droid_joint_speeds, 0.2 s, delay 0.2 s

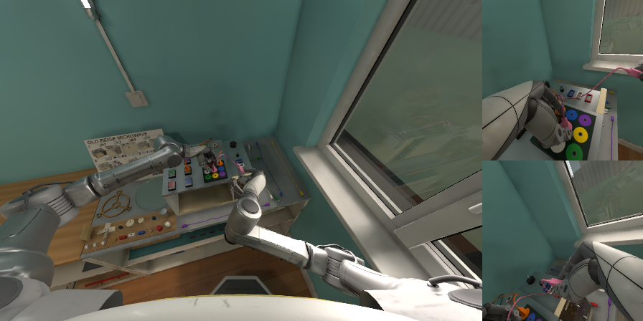R joints 17 14 -65 116 -45 -95 143, 526 -11 1116, 75 43 -50, 50 -87 0, 2, tips 16 37 134, 18 60 136, 7 49 69, -11 47 61. L joints 38 51 -53 106 68 -41 29, 616 134 1040, -21 -42 -88, -87 50 -3, 15, tips 15 -29 134, 17 -73 135, 7 -46 76, -11 -44 68. Torso joints 940. Base. Head 0 49. Camera 133 2 1636, 66 0 -75, 0 -100 0

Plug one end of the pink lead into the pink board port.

[0.00, 0.00, -0.01, -0.01, -0.02, 0.01, 0.01, 1.00, 0.005, 0.004, -0.002, 0.000, 0.000, 0.000, 0.000, 0.000, 0.000, 0.000, 0.000, 0.000, 0.06, 0.07, 0.05, 0.13, 0.02, -0.09, 0.11, 0.78, 0.000, -0.008, -0.001, 0.000, 0.006, 0.000, 0.000, -0.002, 0.008, 0.000, 0.000, 0.000, 0.000, 0.000, 0.000, 0.00, 0.00, 0.00]
